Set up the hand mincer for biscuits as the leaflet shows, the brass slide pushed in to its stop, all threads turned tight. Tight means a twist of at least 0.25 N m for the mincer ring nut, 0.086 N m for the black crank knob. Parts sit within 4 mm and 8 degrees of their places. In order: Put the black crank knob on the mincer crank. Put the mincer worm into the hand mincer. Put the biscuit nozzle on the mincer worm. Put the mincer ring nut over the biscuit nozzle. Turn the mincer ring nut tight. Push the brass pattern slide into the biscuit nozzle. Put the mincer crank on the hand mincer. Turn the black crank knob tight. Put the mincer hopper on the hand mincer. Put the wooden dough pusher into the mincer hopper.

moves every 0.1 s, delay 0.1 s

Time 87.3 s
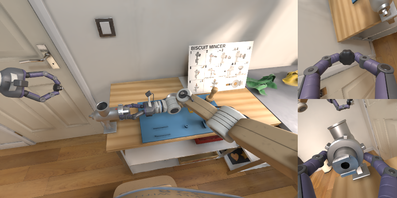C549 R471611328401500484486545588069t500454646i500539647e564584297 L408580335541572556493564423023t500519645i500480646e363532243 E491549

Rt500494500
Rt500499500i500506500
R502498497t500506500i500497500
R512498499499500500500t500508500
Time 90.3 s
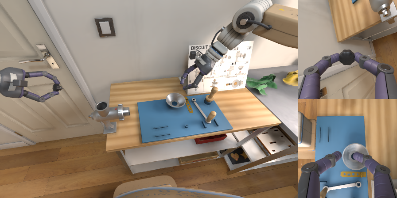C549 R541590351450586494489501599022t500480646i500519646e601525306 L408580335541572556493564424023t500519645i500480646e362532243 E491549

hold
B500497500
B500487500
B499471500
B499457500
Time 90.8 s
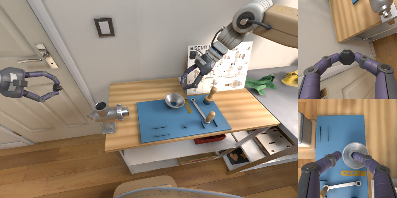C549 R541589351450586494489501599022t500480646i500519646e602525306 L408580335541572556493564424023t500519645i500480646e363532243 E491549

B499449500
B499450500
B499457500
B500471500
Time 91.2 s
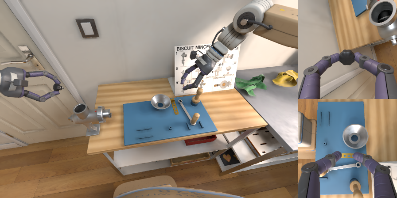C549 R541590351449586494490501599022t500480646i500519646e598525305 L408579335541572556492564423023t500519645i500480646e359532242 E491549

hold
hold
hold
hold
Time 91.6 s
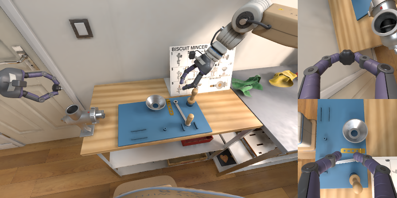C549 R540589351450586494489501599022t500480646i500519646e601525306 L407580334541572556493564423023t500519645i500480646e362532242 E491549

hold
hold
hold
hold
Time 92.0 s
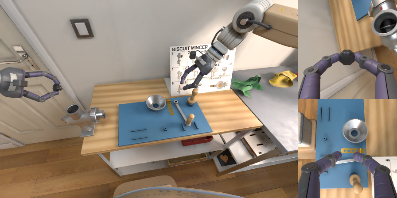C549 R541590351450586494489501599022t500480646i500519646e601525306 L408580335541572556492564424023t500519645i500480646e362532243 E491549

hold
hold
R502509503501499503500
R504521508502498506500
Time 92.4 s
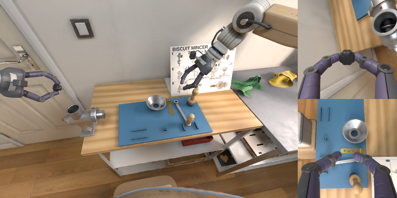C549 R541590351449586494489501599022t500480646i500519646e601525306 L408580335541572556492564424023t500519645i500480646e362532243 E491549

R505535514502497508500
R504542518503496509500
R502546520503497507500
R500547520
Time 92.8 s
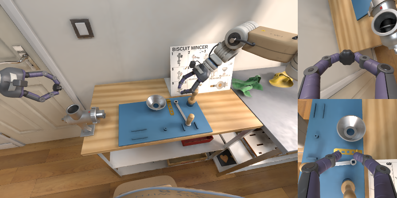C549 R542605358440580493484497599022t500480646i500519646e599534308 L408580335541572556492564423023t500519645i500480646e362532243 E491549

R495544519500501498500
R492540517499503493500e442524510
R491527512499504491500
R493515507499504492500
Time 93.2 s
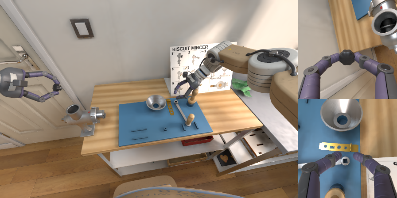C549 R540623365444582493486499599022t500480646i500519646e580544313 L408580335541572556493564423023t500519645i500480646e363532242 E491549

R496505502
hold
hold
hold
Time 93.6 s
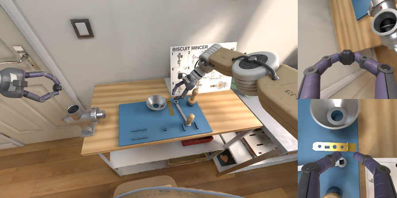C549 R538626367448585494488500599022t500480646i500519646e572547313 L408580334541572556493564424023t500519645i500480646e363532243 E491549

R501499498
hold
R498502497
R494508496501500499500
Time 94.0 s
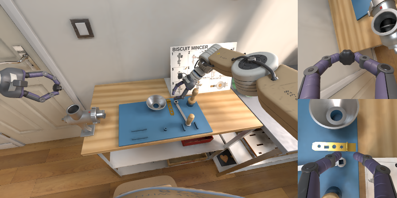C549 R538626367448585494488500599022t500480646i500519646e572547313 L408580335541572556493564424023t500519645i500480646e363532243 E491549

R490515495
R489518495
R489517496t500505500i500496500
R491514496
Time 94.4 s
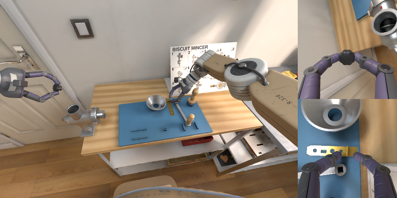C549 R534633367449586494488500599022t500480646i500519646e569551312 L408580335541572556493564423023t500519645i500480646e363532243 E491549

R494509496t500505500i500496500
R498503497t500505500i500495500
Rt500504500
Rt500504500i500495500
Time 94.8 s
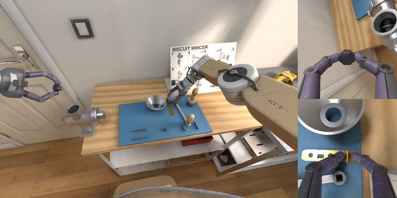C549 R532636367449586494488500599010t500487646i500514646e566555312 L408580335541572556493564424023t500519645i500480646e363532243 E491549

Rt500505500i500495500
Ri500495500
Rt500505500i500495500
Rt500501500i500495500
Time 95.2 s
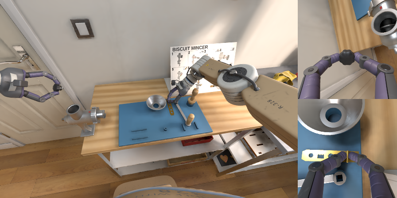C549 R532636367448586494488500599001t500491646i500509647e565555312 L408580335541572556493564424023t500519645i500480646e363532243 E491549

Rt500508496i500487494
Rt500518490i500475485
R502494497t500525485i500466476
R502482498
R502472498t500522488i500470481
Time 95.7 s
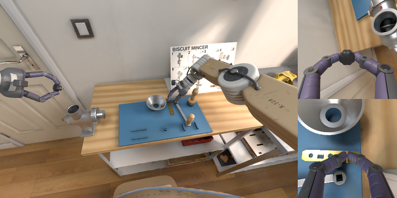C549 R532635366449586494488500599000t500493645i500506646e566555311 L408580335541572556493564423023t500519645i500480646e363532243 E491549

R501470496t500518490i500475485
R501477496t500520489i500471482
R501487496t500523487i500468479
Rt500524486i500467478
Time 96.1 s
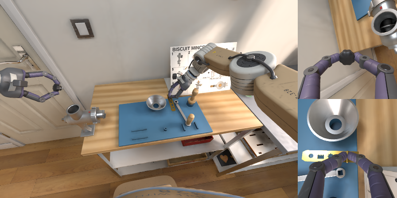C549 R532625367449586495488499599000t500493645i500506646e569547313 L408580335541572556493564424023t500519645i500480646e363532243 E491549

hold
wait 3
R502498496
hold
hold
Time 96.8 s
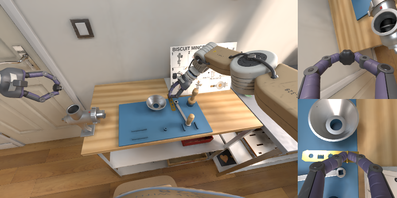C549 R532625366449586495488499599000t500493645i500506646e570546313 L408580335541572556493564424023t500519645i500480646e363532243 E491549

R501498496
hold
R501497496500498501500
R499492490503492505500
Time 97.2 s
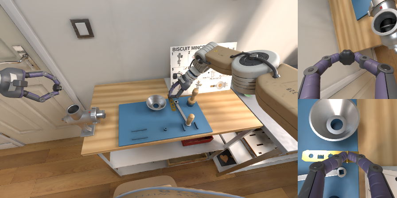C549 R532625366449586494488499599000t500493645i500506646e570546313 L408580335541572556493564424023t500519645i500480646e363532243 E491549

R496486482507485510500
R492479473512477517500
R489476467516471521500
R485475463521468522500
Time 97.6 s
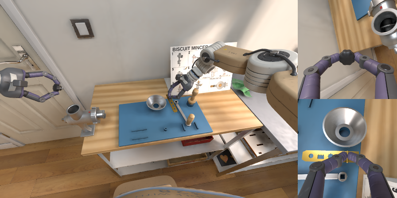C549 R530620360439579491470487594000t500493645i500506646e582545312 L408580334541572556493564424023t500519645i500480646e363532242 E491549

R479476460526467522500
R474479458531468522500
R471482458534470521500
R468486457536472519500
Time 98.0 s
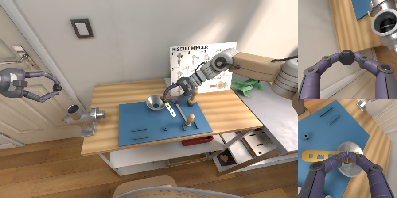C549 R521611345423563485443445561000t500493645i500506646e600547307 L408580335541572556493564424023t500519645i500480646e362532243 E491549

R465489457538473517500
R461492457540474515500e504507496
R461494459539476513500e496506501
R459496460539477512500e489506505
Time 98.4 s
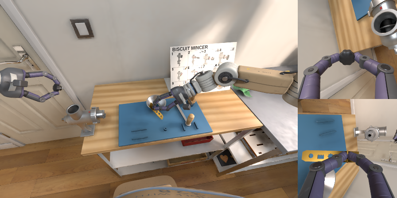C549 R506606329416552485448415500000t500493645i500506646e607551303 L408580335541572556492564424023t500519645i500480646e362532243 E491549

R459499461540478510500
R458501461540478508500
R458502462539479507500
R457504462539479506500
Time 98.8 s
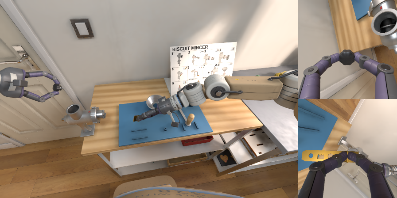C549 R489605313414548485469426440000t500493645i500506646e601553305 L408580335541572556493564423023t500519645i500480646e363532243 E491549

R458505464538480504500
R459505466537480503500e455501512
R461506468535481502500
R469505474527485502500
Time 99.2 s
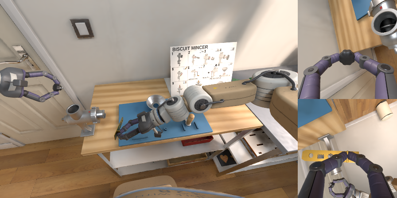C549 R471608298415550486497469405000t500493645i500506646e585556310 L408580335541572556493564423023t500519645i500480646e363532243 E491549

R479503482519489501500
R490500490510494501500
R498499496
R502499499501500500500
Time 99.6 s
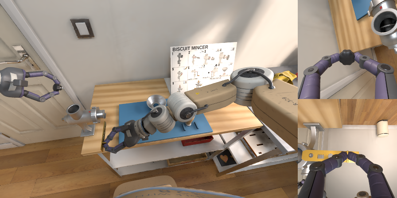C549 R461610291416553487514498401000t500493645i500506646e573556311 L408580335541572556493564424023t500519645i500480646e363532243 E491549

hold
R501498499
R500498500
R499499506500499501500
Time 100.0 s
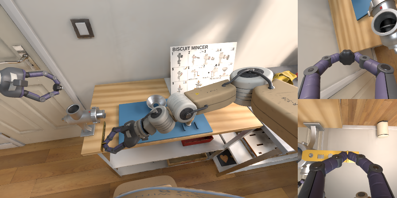C549 R461610291416553488514499401000t500493645i500506646e573556311 L408580335541572556492564424023t500519645i500480646e363532243 E491549

R498499512500498501500
R498499515499498500500
R498498513499498500500
R497499508
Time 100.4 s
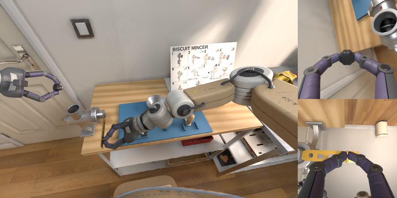C549 R460610295416553485516498401000t500493645i500506646e572556312 L408580335541572556493564424023t500519645i500480646e363532243 E491549

R496499504
R498498503
R500498505
R500499507
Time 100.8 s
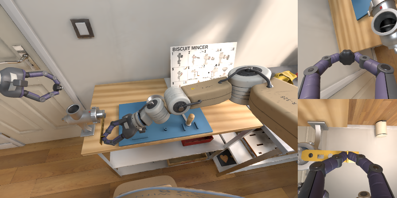C549 R459610298416552484517498402000t500493645i500506646e571555312 L408580335541572556493564424023t500519645i500480646e363532243 E491549

R499499508
R498499510500502500500
R498498512
R498499515501502500500
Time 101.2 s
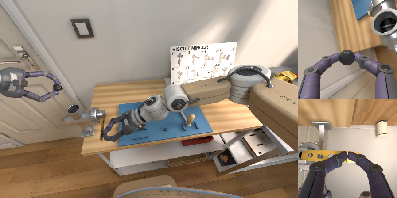C549 R458610301416552485516498401000t500493645i500506646e570555312 L408580335541572556493564424023t500519645i500480646e363532243 E491549

R498498517501502501500
R497498520
R497499522
R497499523
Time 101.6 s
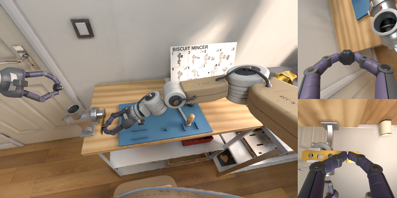C549 R456610309416552487514498401000t500493645i500506646e569555312 L408580335541572556493564424023t500519645i500480646e363532243 E491549

R497498523
R498498519
R498498515
R498498510
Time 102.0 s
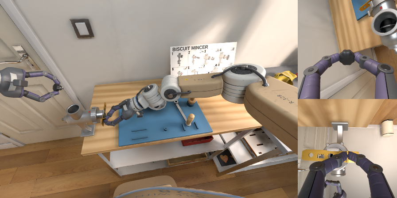C549 R455610318416552487514498401000t500493645i500506646e566554312 L408580335541572556493564424023t500519645i500480646e363532243 E491549

R499498507500500500500
hold
hold
hold
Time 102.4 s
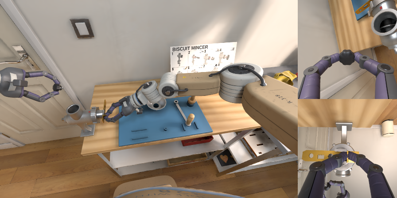C549 R454610321416552487514498401000t500494645i500507646e564554312 L408580335541572556493564424023t500519645i500480646e363532243 E491549

R501498499500500500500
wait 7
Rt500517491i500475486
Rt500505498i500492497
Rt500499500i500501500
Rt500497500i500503500
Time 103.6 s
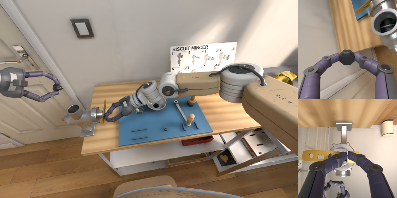C549 R455610321416552487514498401000t500493645i500507646e564553312 L408580335541572556493564424023t500519645i500480646e363532243 E491549

R501499499t500495500i500505500
Rt500493500i500507500
Ri500507500
Ri500507500
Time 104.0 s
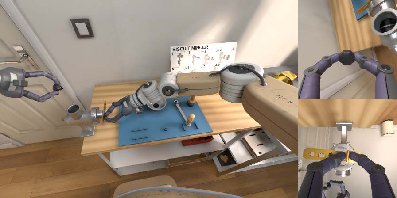C549 R455610322416552487514498401005t500489646i500510646e564553312 L408580335541572556493564424023t500519645i500480646e363532243 E491549

R503499499t500495500i500509500
R512499501i500508501
R524498505499502498500t500491500i500509500
R535497511494505492500t500491500i500507500
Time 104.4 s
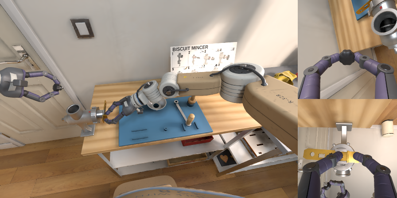C549 R456610322416552487514498401022t500482646i500520646e566553312 L408580335541572556493564424023t500519645i500480646e363532243 E491549

R542497517489509486500i500505500
R546497521486512481500
R546498522485515478500
R547499524486517477500
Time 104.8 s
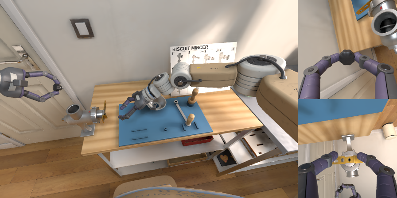C549 R472610328424564489501484401037t500473646i500527646e574547313 L408580335541572556492564424023t500519645i500480646e363532243 E491549

R547500524487518478500
R548502523489519479500
R548503523491520479500
R549505523493522480500e493482501
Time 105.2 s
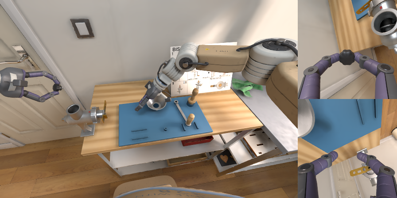C549 R491611338444583492470471409037t500473646i500527646e576537314 L408580335541572556493564424023t500519645i500480646e363532243 E491549

R548506522494523481500
R547508521496523483500
R547510521498524483500
R547511521500524484500
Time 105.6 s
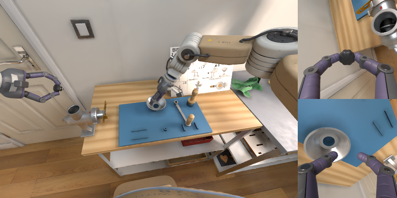C549 R511615348466594498436475427037t500473646i500527646e575533314 L408581335541572556492564423023t500519645i500480646e363533243 E491549

R546511520502524486500
R546513519503525488500
R542513517504523490500
R533511513504518492500
